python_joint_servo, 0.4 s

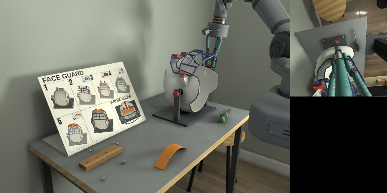R joints 60 -24 41 65 -19 82 -2, 535 -396 245, 11 1 -99, -85 -51 -10, 24. Torso joints 718. Camera -15 760 472, 62 -72 -31, -76 -65 0
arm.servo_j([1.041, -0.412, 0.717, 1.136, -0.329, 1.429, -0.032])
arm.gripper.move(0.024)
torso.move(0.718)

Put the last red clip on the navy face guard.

arm.servo_j([1.049, -0.417, 0.707, 1.154, -0.327, 1.412, -0.030])
arm.gripper.move(0.019)
